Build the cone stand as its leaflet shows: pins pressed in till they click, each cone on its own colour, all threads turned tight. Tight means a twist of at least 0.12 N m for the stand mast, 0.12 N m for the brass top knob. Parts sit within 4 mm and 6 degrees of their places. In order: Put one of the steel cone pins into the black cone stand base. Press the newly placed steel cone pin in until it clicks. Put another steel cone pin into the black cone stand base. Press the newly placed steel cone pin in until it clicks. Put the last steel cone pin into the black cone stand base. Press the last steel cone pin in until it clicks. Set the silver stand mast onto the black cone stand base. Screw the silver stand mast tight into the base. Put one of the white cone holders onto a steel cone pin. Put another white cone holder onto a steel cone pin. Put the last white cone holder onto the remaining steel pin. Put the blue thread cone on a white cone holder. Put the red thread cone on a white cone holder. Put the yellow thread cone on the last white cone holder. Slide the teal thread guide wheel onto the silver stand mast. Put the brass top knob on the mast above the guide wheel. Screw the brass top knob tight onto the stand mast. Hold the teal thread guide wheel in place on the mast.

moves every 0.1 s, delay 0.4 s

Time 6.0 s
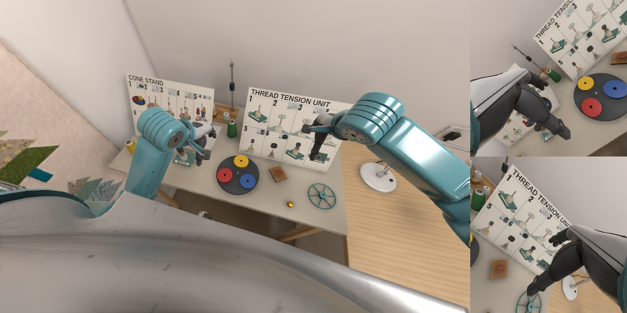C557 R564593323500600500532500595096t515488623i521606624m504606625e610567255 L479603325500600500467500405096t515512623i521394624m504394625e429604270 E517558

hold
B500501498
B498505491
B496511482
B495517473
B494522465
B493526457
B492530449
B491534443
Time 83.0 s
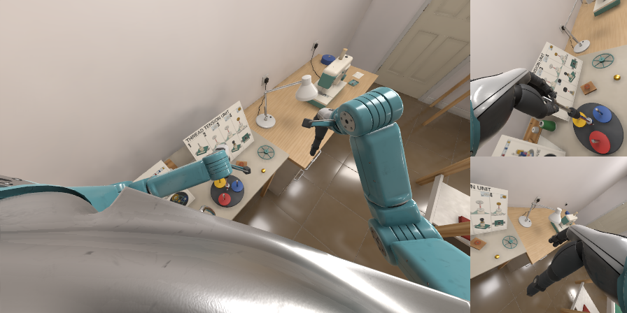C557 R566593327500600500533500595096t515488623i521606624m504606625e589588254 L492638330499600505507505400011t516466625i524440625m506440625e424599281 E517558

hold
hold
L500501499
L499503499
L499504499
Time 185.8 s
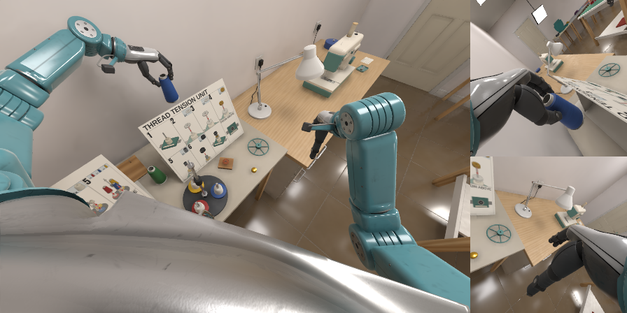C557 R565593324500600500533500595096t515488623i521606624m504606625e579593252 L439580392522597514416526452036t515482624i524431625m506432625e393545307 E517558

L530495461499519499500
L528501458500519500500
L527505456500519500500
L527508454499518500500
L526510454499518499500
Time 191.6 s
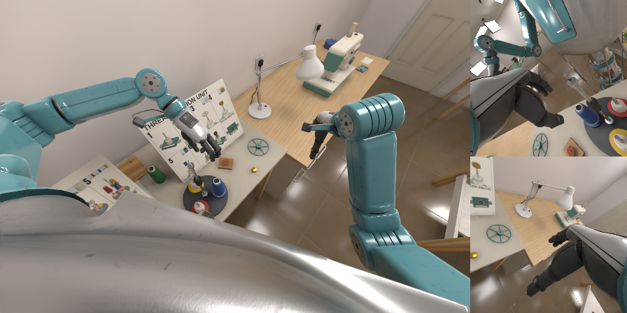C557 R565593324500600500533500595096t515488623i521606624m504606625e579593252 L479599318515599491417517554056t515489624i523418625m507418625e392553303 E517558

B524488500
B534484500
B542480499
B548477499
B553474500
B556473500
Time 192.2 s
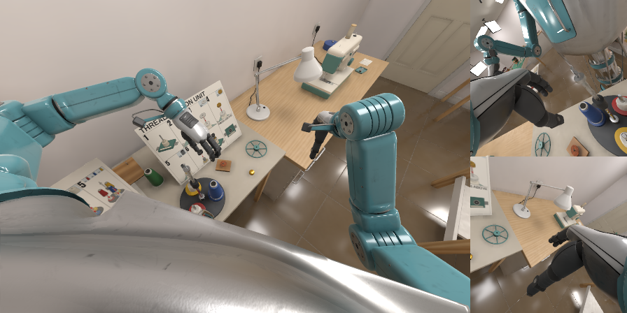C557 R565593324500600500533500595096t515488623i521606624m504606625e580593253 L479598318515598491417517554056t515489624i523418625m507418625e393553304 E517558

B557472499
B556472499
B554474500
B550476500
B544479500
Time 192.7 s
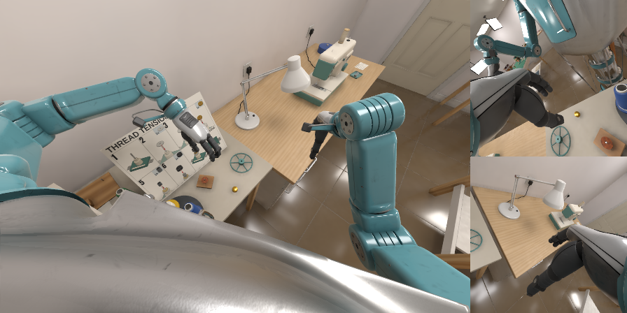C557 R565593324500600500533500595096t515488623i521606624m504606625e582593254 L479599318515599491417517554056t515489624i523418625m507418625e395553306 E517558

B537482500
B529486499
B519490499
B509495500
hold
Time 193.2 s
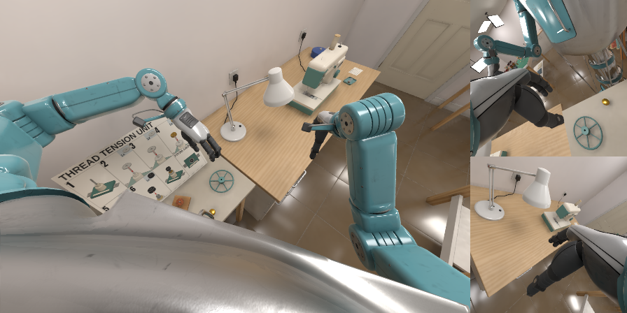C558 R565593324500600500533500595096t515488623i521606624m504606625e580593253 L478599318514599491417517554056t515489624i523418625m507418625e393553304 E517558

hold
hold
hold
hold
hold
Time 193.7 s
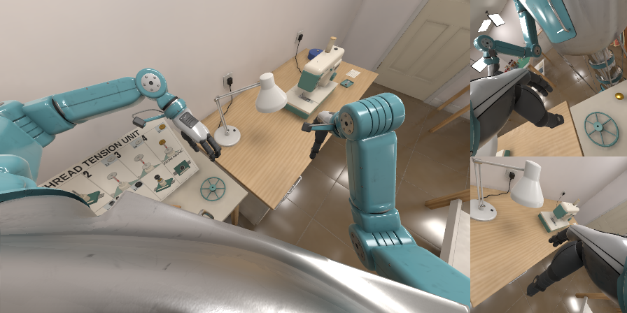C557 R565593324500600500533500595096t515488623i521606624m504606625e579593252 L479599318515599491417517554056t515489624i523418625m507418625e392553303 E517558

hold
L493496509500496501500
L485492521501491502500
L478487531501486503500
L472484537502483504500
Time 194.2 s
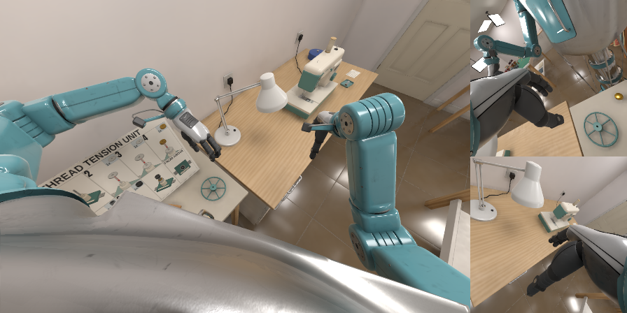C557 R565593324500600500533500595096t515488623i521606624m504606625e579593252 L479599318515599491417517554056t515489624i523418625m507418625e392553304 E517558

L470485540502482504500
L469487541501481504500
L468490541501481504500
L466493541501481505500
L464497540501482505500
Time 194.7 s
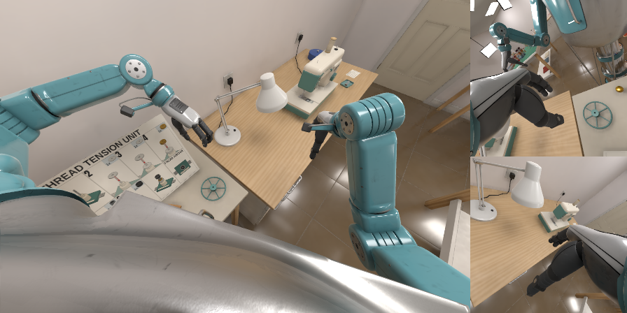C557 R565593324500600500533500595096t515488623i521606624m504606625e579593252 L470594330512599495408513538056t515489624i523418625m507418625e388549301 E517558

L464500540501482505500
L463503539500482505500
L463505539500482505500
L462507538500482505500e506498508
L463510535499481505500
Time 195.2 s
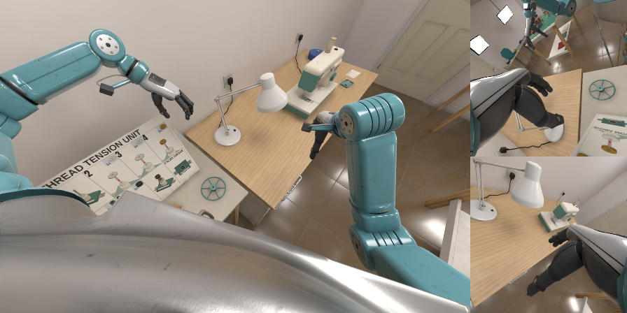C557 R565593324500600500533500595096t515488623i521606624m504606625e579593252 L451589355504600500400504501056t515489624i523418625m507418625e386545300 E517558

L464515529499481504500
L465521522500481503500
L466528513500481501500
L467533506501481500500
L469538499501481500500
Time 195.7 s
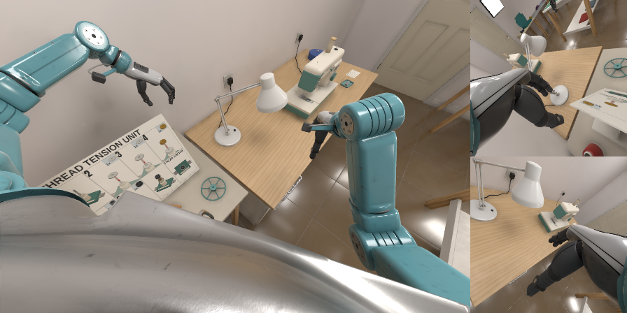C557 R565593324500600500533500595096t515488623i521606624m504606625e579593252 L431593375496600498406496467056t515489624i523418625m507418625e390545304 E517558

L471541495502482500500
L476544494502484499500
L481544495501488499500
L489539497501493500500
L497531499
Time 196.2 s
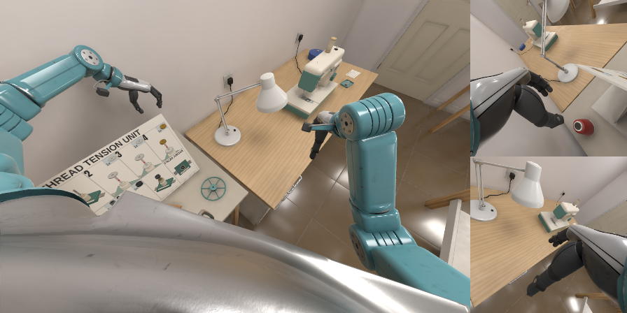C557 R565593324500600500533500595096t515488623i521606624m504606625e579593252 L413610380497600496423495437056t515489624i523418625m507418625e386548299 E517558

L501525500
L500521500e508510506
L500514500e505504505
Le502502503
hold
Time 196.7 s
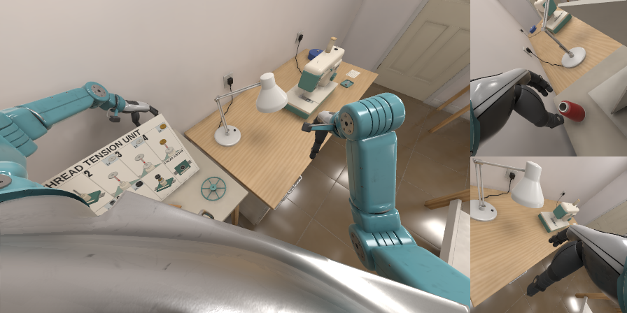C557 R565593324500600500533500595096t515488623i521606624m504606625e579593252 L407630379498600498433497425056t515489624i523418625m507418625e388556298 E517558

L500500500
hold
hold
L500510500t500495500i500503500m500503500
L500520500t500493500i500505500m500505500
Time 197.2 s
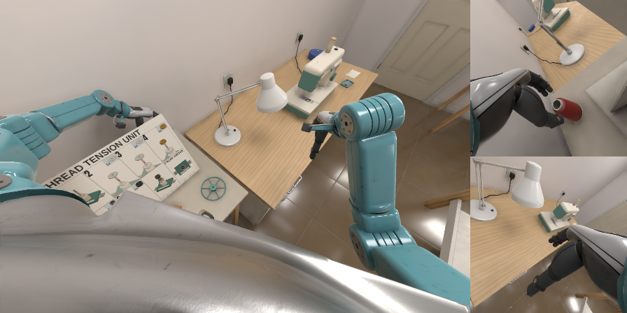C557 R565593324500600500533500595096t515488623i521606624m504606625e579593252 L407635379498600498433497426056t515489624i523418625m507418625e389557299 E517558

L500524500m500505500
L499521500t500495500i500505500m500505500
L500512500t500496500i500505500m500505500
L500504500t500496500i500505500m500505500
Lt500496500i500505500m500505500
Lt500496500i500505500m500506500
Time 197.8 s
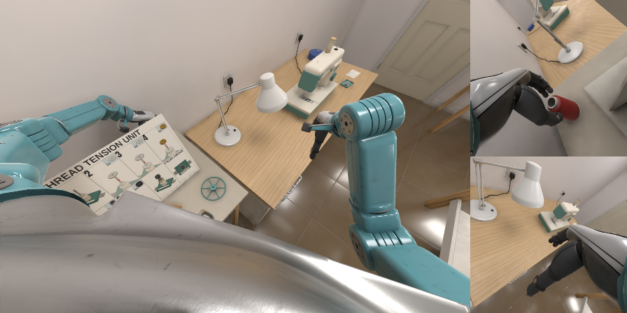C557 R565593324500600500533500595096t515488623i521606624m504606625e579593252 L407642379498600498433497426046t515483625i523422625m507423626e394563300 E517558

Lt500498500i500501500m500501500
Lt501493499i500502500m500503499
Lt501488497i500504499m500504498
Lt501486497i499506499m500506498
Lt501486497i499508498m500508497
hold
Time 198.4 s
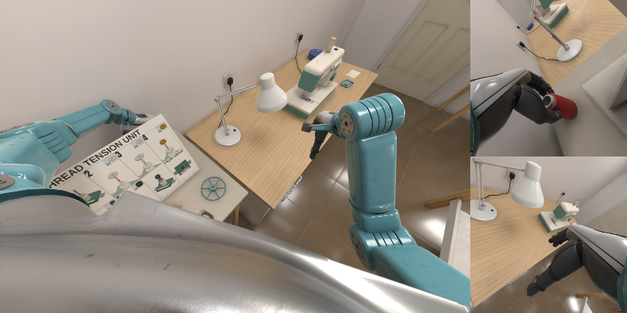C557 R565593324500600500533500595096t515488623i521606624m504606625e579593252 L407644379498600498433497426037t515480625i524428626m507428626e395564301 E517558

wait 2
L500487501
L500473501
L500461500
L501456500
L501454500
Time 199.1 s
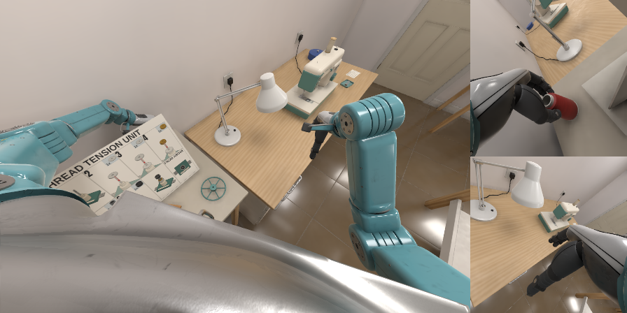C557 R565593324500600500533500595096t515488623i521606624m504606625e579593252 L407644379498600498433497426035t515478624i524428625m507428625e395564301 E517558

L504455502499501500500
L515457505499503500500
L526460510500505499500e502487508
L536463513500506499500
L541465513500506500500
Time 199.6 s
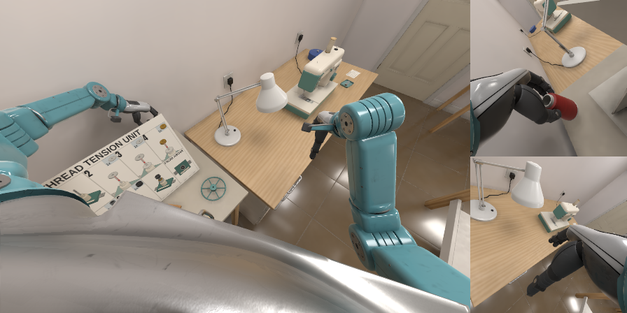C557 R565593324500600500533500595096t515488623i521606624m504606625e579593252 L407625379497600498433497425035t515478624i524429625m507429625e386552297 E517558

L544466508500504500500
L544466501500503500500
L543467492500501500500
L543469484500498499500
L542471479500496499500
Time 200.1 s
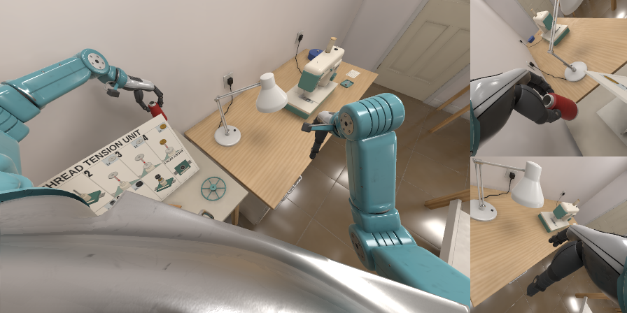C557 R565593324500600500533500595096t515488623i521606624m504606625e579593252 L422604383497600498427496431035t515478624i524429625m507429625e388547301 E517558

L541472475500495499500
L541476472500494500500
L541481469499493500500
L542486466499491499500e504497505
L539489466500490499500e506497507
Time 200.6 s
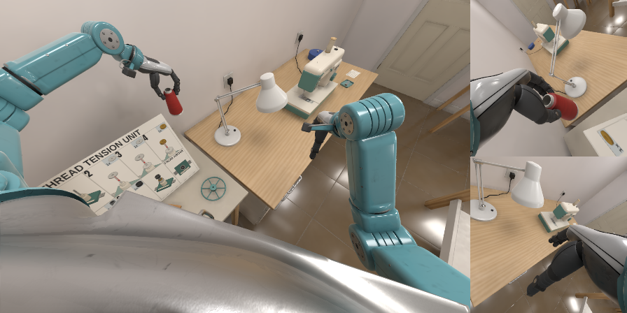C557 R565593324500600500533500595096t515488623i521606624m504606625e579593252 L447585376497600498428497430035t515478624i524429625m507429625e389542303 E517558

L532492471500491499500
L523495479499494499500
L511498489499497500500
L503499497
L500500500
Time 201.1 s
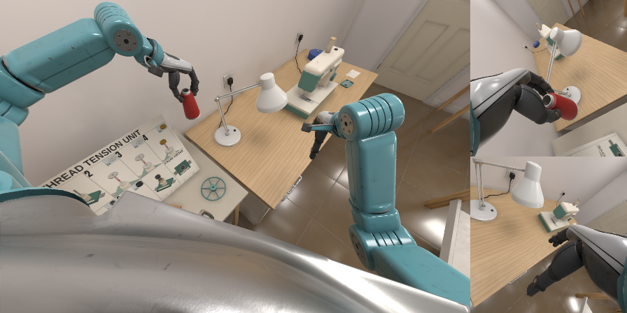C557 R565593324500600500533500595096t515488623i521606624m504606625e579593252 L466577360498600498439497421035t515478624i524429625m507429625e390541305 E517558

hold
hold
B498501504
B495502512
B492502522
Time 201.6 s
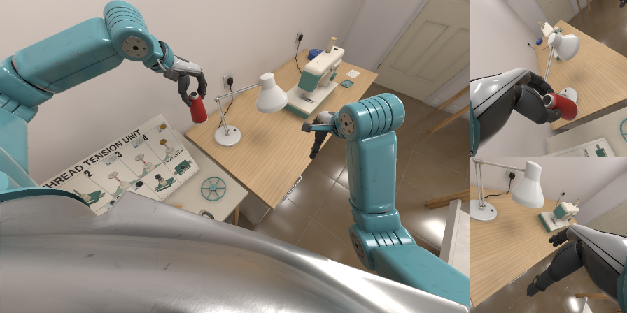C557 R565593324500600500533500595096t515488623i521606624m504606625e579593252 L472576355498600497443497418035t515478624i524429625m507429625e393542308 E517558

B489503530
B487504538
B484505546
B481505552
B479506558
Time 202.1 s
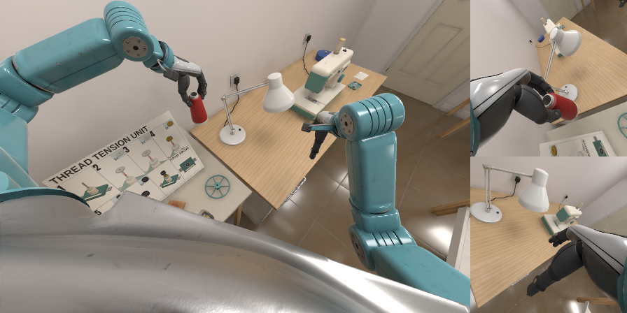C557 R565593324500600500533500595096t515488623i521606624m504606625e579593252 L472576355498600497443496418035t515478624i524429625m507429625e393542308 E517558

B477506564
B475506569
B474507573
B473507576
B472507578
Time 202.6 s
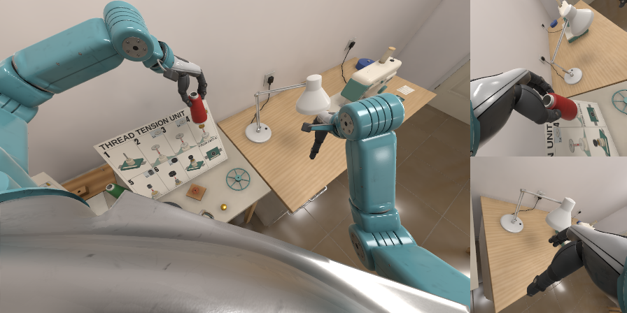C557 R565593324500600500533500595096t515488623i521606624m504606625e579593252 L472576355498600497443497418035t515478624i524429625m507429625e393542308 E517558

B471507579
B472507579
B472507578
B473507576
B474507573
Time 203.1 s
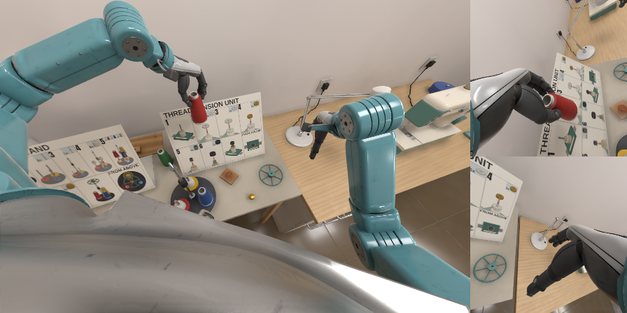C557 R565593324500600500533500595096t515488623i521606624m504606625e581593250 L472576355498600497443497418035t515478624i524429625m507429625e396542312 E517558

B475507569
B477506564
B479506559
B481505553
Lt500486497m500507499 B483505546
